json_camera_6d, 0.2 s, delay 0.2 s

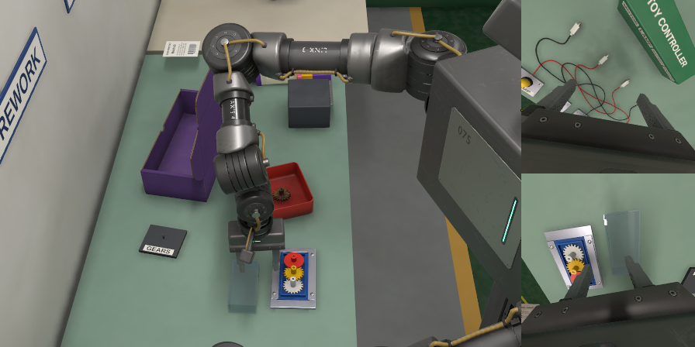R -4 192 1480, 5 71 70, -100 6 1, 60. L -113 439 1124, 5 71 70, -52 -59 62, 110. Camera 1240, -4 -71 -70
{"right": {"position": [-0.004, 0.192, 1.480], "rotation": [0.034, 0.704, -0.709, -0.998, 0.056, 0.008], "gripper": 0.060}, "left": {"position": [-0.113, 0.439, 1.124], "rotation": [-0.856, 0.392, -0.339, -0.516, -0.588, 0.623], "gripper": 0.110}}

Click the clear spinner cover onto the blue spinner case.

{"right": {"position": [-0.036, 0.211, 1.474], "rotation": [-0.046, 0.710, -0.703, -0.998, -0.004, 0.062], "gripper": 0.076}, "left": {"position": [-0.113, 0.439, 1.124], "rotation": [-0.856, 0.392, -0.339, -0.516, -0.588, 0.623], "gripper": 0.110}}
